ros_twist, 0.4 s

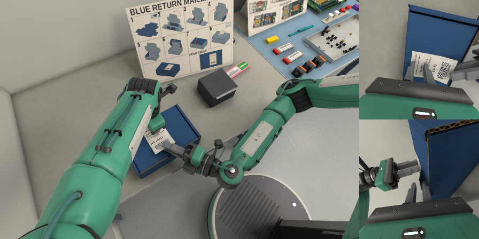R 547 162 96, 96 24 -12, -13 3 -99, 16. L 633 143 90, 1 0 -100, -96 28 -1, 23. Base. Camera 392 295 690, 29 -35 -89, -75 -66 2

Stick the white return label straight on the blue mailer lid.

right_twist: {linear: {x: -0.113, y: -0.036, z: 0.031}, angular: {x: 0.01, y: 0.03, z: 0.00}}
right_gripper: {position: 0.016}
left_twist: {linear: {x: -0.001, y: -0.001, z: 0.002}, angular: {x: 0.00, y: 0.00, z: 0.00}}
left_gripper: {position: 0.023}
cmd_vel: {linear: {x: 0.000, y: 0.000}, angular: {z: 0.000}}
